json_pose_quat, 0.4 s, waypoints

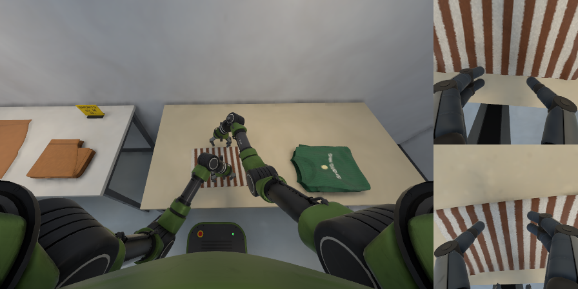R 627 -24 876, 0 0 -100, 4 -100 0, 72, tips 0 -45 146, 12 44 146, -12 44 147. L 399 -34 875, 0 0 -100, 3 -100 0, 72, tips 0 45 146, 12 -44 147, -12 -44 147. Base. Head 0 57. Camera 104 0 1697, 54 0 -84, 0 -100 0
{"right": {"position": [0.627, -0.024, 0.876], "rotation": [0.002, -1.000, -0.018, -0.001], "gripper": 0.072, "thumb": [0.000, -0.045, 0.146], "index": [0.012, 0.044, 0.146], "middle": [-0.012, 0.044, 0.147]}, "left": {"position": [0.399, -0.034, 0.875], "rotation": [0.001, 1.000, 0.017, 0.002], "gripper": 0.072, "thumb": [0.000, 0.045, 0.146], "index": [0.012, -0.044, 0.147], "middle": [-0.012, -0.044, 0.147]}, "base": [0.000, 0.000, 0.000], "head": [0.001, 1.002]}

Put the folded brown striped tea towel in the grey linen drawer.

{"right": {"position": [0.625, -0.024, 0.822], "rotation": [-0.001, -1.000, -0.022, 0.000], "gripper": 0.073}, "left": {"position": [0.404, -0.037, 0.822], "rotation": [0.001, 1.000, 0.021, -0.003], "gripper": 0.073, "middle": [-0.012, -0.045, 0.147]}, "head": [-0.001, 1.003]}
